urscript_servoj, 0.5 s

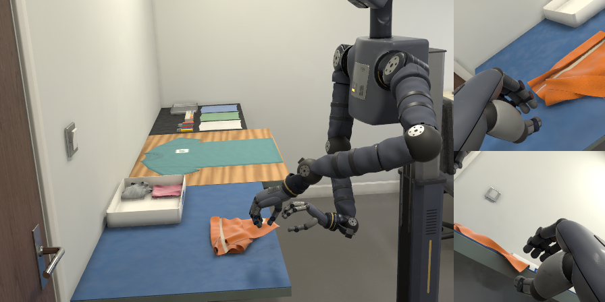R joints 11 -4 -92 40 -92 -99 138, 384 25 0, 95 -1 -30, 30 -5 95, 36, tips 15 21 124, 21 73 126, 4 72 126, -12 73 122, -28 74 109. L joints 32 63 -61 105 41 -27 39, 516 252 113, 11 -22 -97, -94 29 -18, 12, tips 15 -33 124, 21 -60 125, 4 -61 126, -12 -60 122, -27 -63 109. Torso joints 816. Base. Camera 831 1750 748, -14 -96 -26, -99 15 -6
servoj([0.1875, -0.0643, -1.6133, 0.7051, -1.6120, -1.7341, 2.4056]) # right
rq_move(158) # right
set_thumb([0.015, 0.021, 0.124]) # right
set_index([0.021, 0.073, 0.126]) # right
set_middle([0.004, 0.072, 0.126]) # right
set_ring([-0.012, 0.073, 0.122]) # right
set_little([-0.028, 0.074, 0.109]) # right
servoj([0.5561, 1.1081, -1.0657, 1.8329, 0.7168, -0.4633, 0.6731]) # left
rq_move(222) # left
set_thumb([0.015, -0.033, 0.124]) # left
set_index([0.021, -0.060, 0.125]) # left
set_middle([0.004, -0.061, 0.126]) # left
set_ring([-0.012, -0.060, 0.122]) # left
set_little([-0.027, -0.063, 0.109]) # left
set_torso([0.816])
set_base([0.000, 0.000, 0.0000])

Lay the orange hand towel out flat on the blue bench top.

servoj([0.2616, 0.0396, -1.6457, 0.8001, -1.6191, -1.5945, 2.5149]) # right
rq_move(159) # right
set_little([-0.028, 0.075, 0.109]) # right
servoj([0.5564, 1.1092, -1.0666, 1.8317, 0.7190, -0.4606, 0.6715]) # left
rq_move(223) # left
set_index([0.021, -0.060, 0.126]) # left
set_base([0.000, 0.000, 0.0001])
